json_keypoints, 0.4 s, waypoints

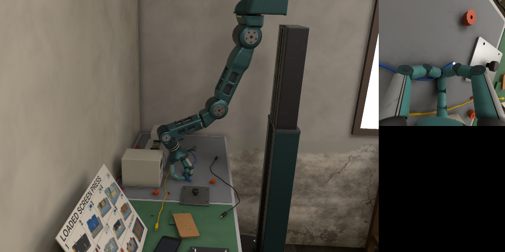R 319 103 5, -40 33 -86, 20 94 27, 7, tips 0 -11 136, 10 6 137, -12 7 137. Base. Camera 235 1624 791, 5 -94 -33, -100 -6 3
{"arm": {"points": [366.6, 63.8, 107.6, 316.3, 90.1, 1.0, 321.6, 115.6, 8.2], "thumb": [0.0, -10.7, 136.2], "index": [9.7, 5.6, 136.7], "middle": [-11.7, 6.7, 136.8]}, "base": [0.0, 0.0, 0.000]}

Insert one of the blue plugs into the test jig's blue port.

{"arm": {"points": [363.8, 62.6, 104.7, 312.8, 91.7, -0.4, 316.8, 110.6, 4.8], "thumb": [0.0, -7.4, 134.0], "index": [4.4, 2.3, 133.7], "middle": [-5.8, 3.2, 132.7]}}
